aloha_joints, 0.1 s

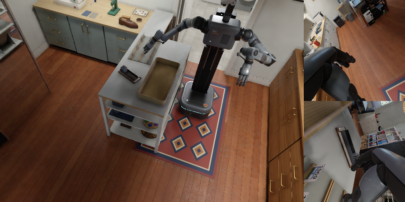R joints -52 29 38 121 32 -40 -16, 222 -676 137, -1 -53 -85, 98 -17 9, 35, tips 17 11 123, 27 82 125, 6 44 75, -13 40 67. L joints 45 60 -23 124 54 -96 52, 570 208 380, 0 0 -100, -100 0 0, 96, tips 17 13 122, 29 -106 123, 6 -107 125, -18 -107 121. Torso joints 734. Base. Camera 1910 -186 1583, -59 -13 -79, -29 96 6
[0.778, 1.051, -0.406, 2.158, 0.948, -1.682, 0.915, 1.00, 0.017, 0.013, 0.122, 0.029, -0.106, 0.123, 0.006, -0.107, 0.125, -0.018, -0.107, 0.121, -0.910, 0.499, 0.656, 2.117, 0.554, -0.691, -0.281, 0.37, 0.017, 0.011, 0.123, 0.027, 0.082, 0.125, 0.006, 0.044, 0.075, -0.013, 0.040, 0.067, 0.734, 0.000, 0.000, 0.000]

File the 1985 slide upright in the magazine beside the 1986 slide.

[0.781, 1.050, -0.407, 2.155, 0.948, -1.682, 0.914, 1.00, 0.017, 0.013, 0.122, 0.029, -0.106, 0.123, 0.006, -0.107, 0.125, -0.018, -0.107, 0.121, -0.953, 0.342, 0.684, 2.164, 0.692, -0.667, -0.510, 0.37, 0.017, 0.011, 0.123, 0.027, 0.082, 0.125, 0.006, 0.044, 0.074, -0.013, 0.040, 0.067, 0.734, 0.000, 0.000, 0.000]
